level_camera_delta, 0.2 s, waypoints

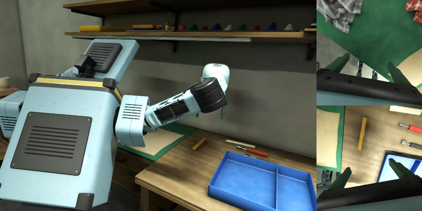R 270 300 953, 0 100 0, 99 0 -11, 110. L -365 344 1233, 0 100 0, 99 0 -11, 110. Base. Camera 513, 1 27 96, 100 -5 0

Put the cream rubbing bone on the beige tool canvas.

R511505506499493499491 L500500500 B500500500
